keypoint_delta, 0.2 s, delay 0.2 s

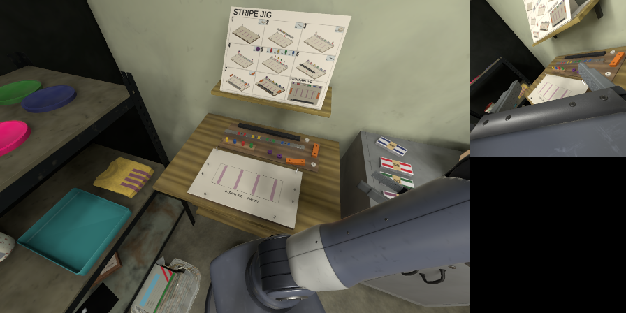R 378 427 279, -57 7 82, 78 35 52, 110. Base. Camera 717, 0 76 65, 100 0 0

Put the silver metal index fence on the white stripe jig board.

R500544500
